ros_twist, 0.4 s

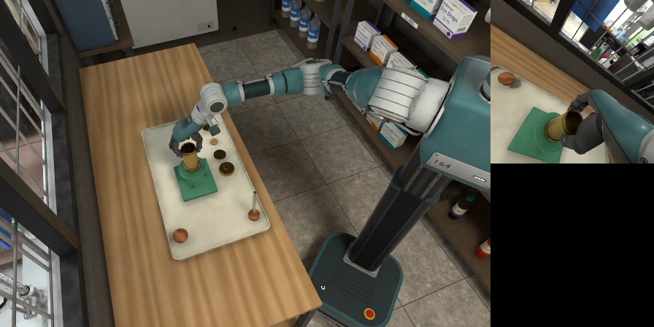R 207 -697 968, 0 1 -100, 71 -71 0, 42, tips 15 18 124, 24 74 126, 6 75 126, -10 41 58, -21 40 53. Base. Camera 713 -160 1861, -50 -31 -81, -52 85 -1

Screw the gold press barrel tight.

twist: {linear: {x: 0.001, y: -0.005, z: -0.001}, angular: {x: 0.01, y: -0.02, z: -1.75}}
gripper: {position: 0.027}
thumb: {thumb_x: 0.000, thumb_y: 0.000, thumb_z: 0.000}
index: {index_x: 0.000, index_y: 0.000, index_z: 0.000}
middle: {middle_x: 0.000, middle_y: 0.000, middle_z: 0.000}
ring: {ring_x: -0.002, ring_y: 0.002, ring_z: -0.004}
little: {little_x: 0.000, little_y: 0.000, little_z: 0.000}
cmd_vel: {linear: {x: 0.000, y: 0.000}, angular: {z: 0.000}}
